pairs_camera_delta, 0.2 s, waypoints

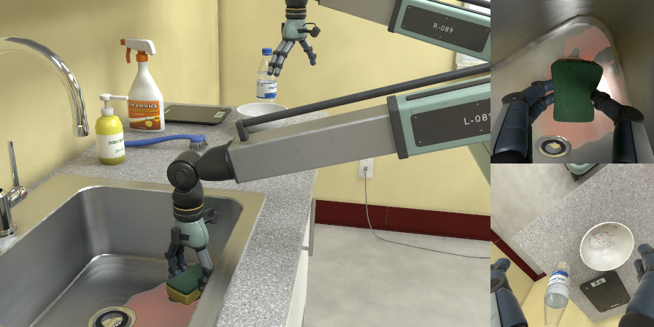R 143 -273 1473, 0 93 38, -67 28 -69, 126, tips 0 -96 131, 12 95 133, -12 95 133. L -112 240 1051, 0 93 37, 74 25 -62, 44, tips 0 32 146, 12 -29 147, -12 -29 147. Camera 1383, 0 -93 -37

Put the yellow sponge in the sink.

R: position x=+0 y=+0 z=+0 thumb thumb_x=+0 thumb_y=+0 thumb_z=+0 index index_x=+0 index_y=+1 index_z=-1 middle middle_x=+0 middle_y=+0 middle_z=+0 | L: position x=+0 y=+0 z=+0 grip=+19 thumb thumb_x=+0 thumb_y=+12 thumb_z=+0 index index_x=+0 index_y=-13 index_z=+0 middle middle_x=+0 middle_y=-13 middle_z=+0
